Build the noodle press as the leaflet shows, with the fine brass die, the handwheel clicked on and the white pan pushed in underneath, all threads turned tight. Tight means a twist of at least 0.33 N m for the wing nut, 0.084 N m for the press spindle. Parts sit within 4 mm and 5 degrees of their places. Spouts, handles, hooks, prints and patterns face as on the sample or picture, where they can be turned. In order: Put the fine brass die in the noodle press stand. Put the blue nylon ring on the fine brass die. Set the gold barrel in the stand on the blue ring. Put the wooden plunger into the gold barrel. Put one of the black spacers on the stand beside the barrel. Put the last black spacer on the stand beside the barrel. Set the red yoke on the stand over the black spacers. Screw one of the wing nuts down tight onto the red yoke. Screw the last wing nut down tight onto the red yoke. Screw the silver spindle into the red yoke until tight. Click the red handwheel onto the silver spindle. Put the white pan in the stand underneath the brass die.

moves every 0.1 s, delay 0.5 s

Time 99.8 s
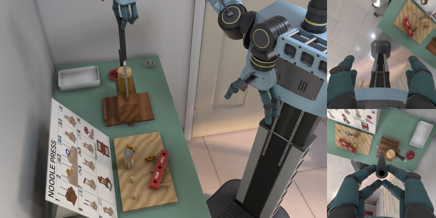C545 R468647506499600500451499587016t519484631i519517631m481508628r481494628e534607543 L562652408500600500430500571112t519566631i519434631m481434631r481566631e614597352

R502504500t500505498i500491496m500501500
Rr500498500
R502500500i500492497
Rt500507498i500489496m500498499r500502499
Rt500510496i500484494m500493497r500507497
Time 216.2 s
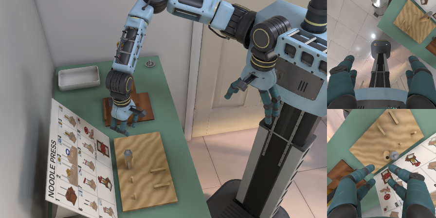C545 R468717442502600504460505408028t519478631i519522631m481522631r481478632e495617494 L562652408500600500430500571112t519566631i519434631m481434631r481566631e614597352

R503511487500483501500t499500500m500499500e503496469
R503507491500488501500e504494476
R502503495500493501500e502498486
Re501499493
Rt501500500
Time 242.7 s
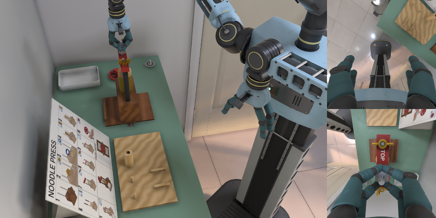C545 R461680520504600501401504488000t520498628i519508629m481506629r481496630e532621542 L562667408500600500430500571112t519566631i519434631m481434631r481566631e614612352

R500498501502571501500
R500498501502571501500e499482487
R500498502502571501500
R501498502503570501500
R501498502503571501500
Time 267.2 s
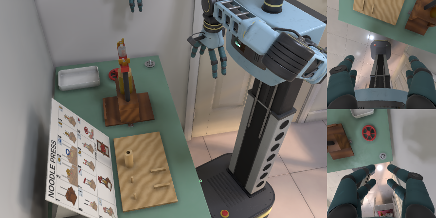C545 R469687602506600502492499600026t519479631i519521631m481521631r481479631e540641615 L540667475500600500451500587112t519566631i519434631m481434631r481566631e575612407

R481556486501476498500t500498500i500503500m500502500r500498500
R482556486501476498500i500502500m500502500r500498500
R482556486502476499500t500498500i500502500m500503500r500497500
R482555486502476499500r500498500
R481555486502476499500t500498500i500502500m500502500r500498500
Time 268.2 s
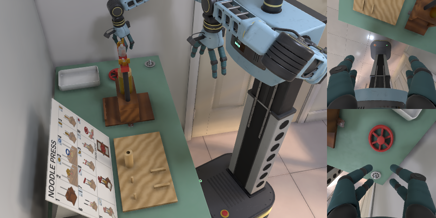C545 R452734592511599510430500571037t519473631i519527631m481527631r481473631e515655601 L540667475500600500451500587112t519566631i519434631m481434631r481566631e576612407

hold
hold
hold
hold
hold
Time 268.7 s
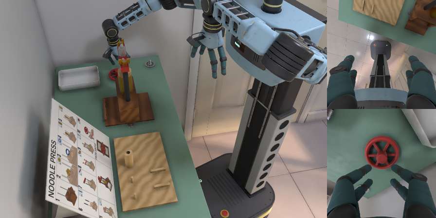C545 R445753587510598515413501550040t519472631i519528631m481528631r481471631e508664591 L540667475500600500451500587112t519566631i519434631m481434631r481566631e576612407

hold
R501498499
hold
hold
hold
R501501500
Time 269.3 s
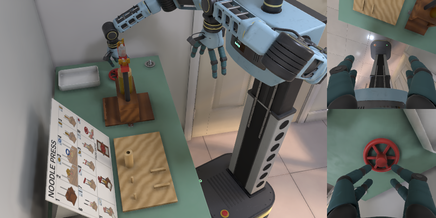C545 R445754587509598516413500549041t519472631i519529631m481528631r481471631e508665591 L540667475500600500451500587112t519566631i519434631m481434631r481566631e576612407

R501503499
R501508499
R501512499
R501514499500501500500
R502514499t500505500i500495500m500495500r500505500
R501511499
R501508499t500505500i500495500m500495500r500505500e497502493
Rt500505500i500495500m500494500r500505500
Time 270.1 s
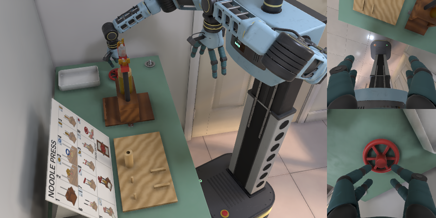C545 R445755587509598516413500549041t519472631i519529631m481528631r481471631e508665590 L540667475500600500451500587112t519566631i519434631m481434631r481566631e576612407

Rt500501500i500499500m500498500r500501500
R502499500t500508498i500487496m500487496r500513496
Rt500504500i500496500m500496500r500504500
Rt500510497i500484495m500485495r500515495
Rt500520491i500469485m500474486r500526487
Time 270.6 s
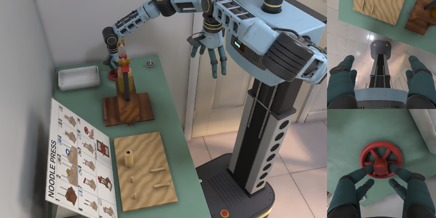C545 R445761587509598516413500550031t519476631i519524631m481524631r481476631e506668587 L540667475500600500451500587112t519566631i519434631m481434631r481566631e576612407

Rt500524488i500463479m500469481r500530482
Rt500519491i500469484m500484490r500516491
Rt500515494i500474488m500490495r500510495
Rt500512496i500477490m500493497r500507497
Rt500511496i500479491m500495497r500505497
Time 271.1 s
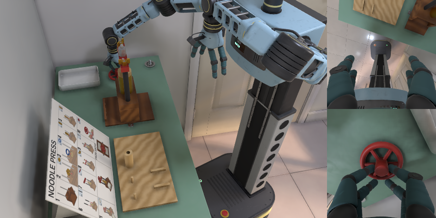C545 R445761587509598516413500550022t519481631i519520631m481511628r481489628e506668587 L540667475500600500451500587112t519566631i519434631m481434631r481566631e576612407

Rt500510497i500481492m500496498r500504498
Rt500510497i500482493m500497499r500503499
Rt500510497i500483493r500502499
R502498499t500509497m500498499
R501495499i500484494r500502499
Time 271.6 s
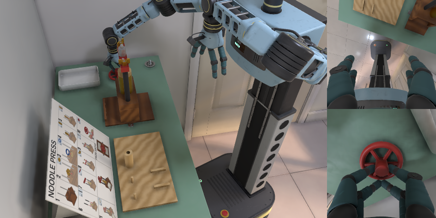C545 R445761587509598516413500550021t519482630i519519631m481505626r481494626e506668587 L540667475500600500451500587112t519566631i519434631m481434631r481566631e576612407

R502488499i500485494m500499499r500501499
R502479497500499500500t500509497
R503466493m500498499
R504452488500498500500t500510497i500483494m500497499r500503499
R504440484500498500500t500511496i500482493m500496498r500504498
R504434482500497500500m500495498r500505498
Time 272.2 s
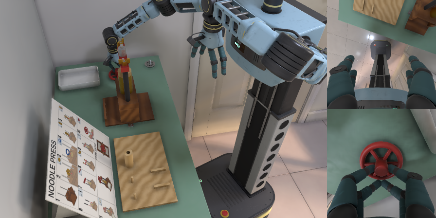C545 R445760587509598516413500550022t519481630i519519631m481506627r481493627e506667587 L540667475500600500451500587112t519566631i519434631m481434631r481566631e576612407

R504432480500497500500m500496498r500504498
R504431480500497500500
R504431479499497500500
R505431480500497499500
R505431479500497499500
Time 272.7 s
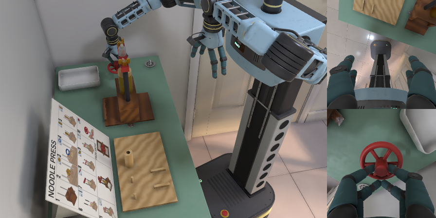C545 R445744583508598516412500548022t519481630i519519631m481506626r481493626e509661593 L540667475500600500451500587112t519566631i519434631m481434631r481566631e576612407

R504431479500497499500
R504432477500497499500
R505433476500497499500e488488489
R506435473500497500500
R508437470500497500500e486484483 Le500499500
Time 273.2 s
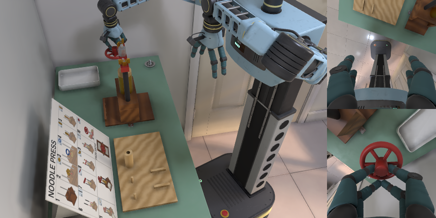C545 R446715574507598516410499543022t519481630i519519631m481506626r481493626e512653598 L540667475500600500451500587112t519566631i519434631m481434631r481566631e576612407

R511442465500497500500e487476482 Le500500501
R515448458500497499500e490466482
R520456452500497499500e491464481
R524465447500497500500e491468479
R527475443e490476477
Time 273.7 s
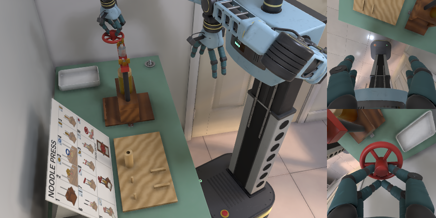C545 R448688565507598516408500539022t519481630i519519631m481506626r481493626e509649596 L540667475500600500451500587112t519566631i519434631m481434631r481566631e575611407

R528485441500497500500e490479475
R526492446e491482476
R521497458e493485480
R514499472499499499500e496489486
hold
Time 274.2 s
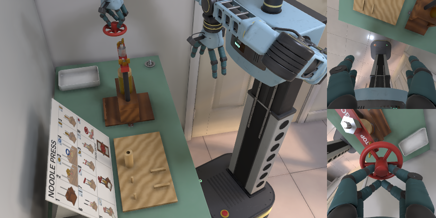C545 R455668543506598517406499535022t519481630i519519631m481506626r481493626e504635587 L540667475500600500451500587112t519566631i519434631m481434631r481566631e576611407

hold
R502499499
hold
hold
hold
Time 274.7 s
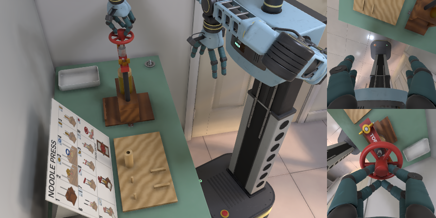C545 R462666527506598518405500532022t519481630i519519631m481506626r481493626e501629580 L540667475500600500451500587112t519566631i519434631m481434631r481566631e576611407

hold
hold
R503499499
hold
hold
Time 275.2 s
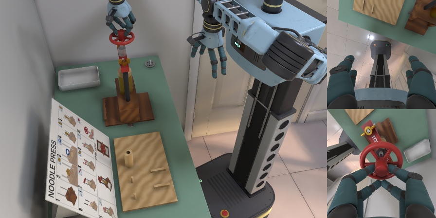C545 R462666527506598517405500532022t519481630i519519631m481506626r481493626e501629579 L540667475500600500451500587112t519566631i519434631m481434631r481566631e576611407

hold
R501500497500501501500
R501502495501502501500
R500504493501503501500
R501506493501503501500
R501507494
R502507497
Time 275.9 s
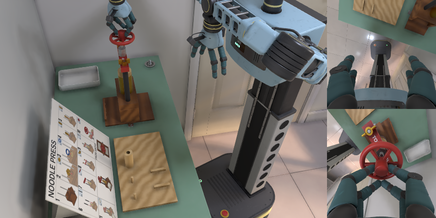C545 R463666526506598517405500532022t519481630i519519631m481506626r481493626e501629579 L540667475500600500451500587112t519566631i519434631m481434631r481566631e576611407

R502507499
R502508500
R502509500
R502509499
R502507499
